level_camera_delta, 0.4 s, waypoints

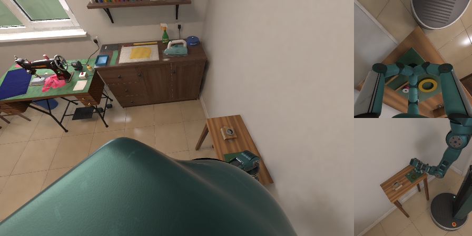R 374 811 63, 0 100 0, -44 0 90, 0, tips 0 -9 136, 8 5 136, -6 4 135. Base. Camera 847, 0 85 52, 100 0 0

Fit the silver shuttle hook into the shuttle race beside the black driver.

R502492528521541505500t500507495i490494492m509495492 B500500500
